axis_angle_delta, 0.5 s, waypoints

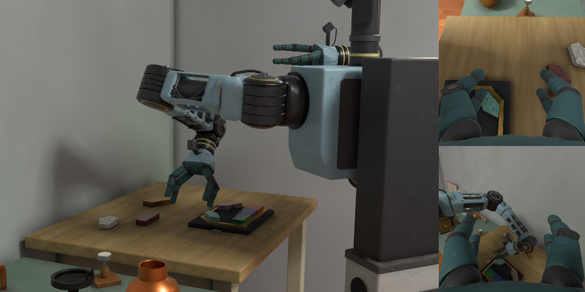R 335 32 427, 22 97 -7, 95 -20 23, 112, tips 19 -66 131, 19 66 131, -19 66 131, -19 -66 131. L 397 267 75, -45 46 -76, 72 69 -1, 89, tips 19 53 131, 19 -52 131, -19 -52 131, -19 52 131. Base. Camera -1039 833 464, 90 -41 -16, -41 -91 1

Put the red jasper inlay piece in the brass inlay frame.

right position: 0.0 0.0 0.0
left position: 4.7 7.0 0.0; rotation: 0.02 -0.01 -1.00 52.0; gripper: 8.9; thumb: 0.0 0.0 0.0; index: 0.0 0.0 0.0; middle: 0.0 0.0 0.0; ring: 0.0 0.0 0.0
base: 0.0 0.0 0.0
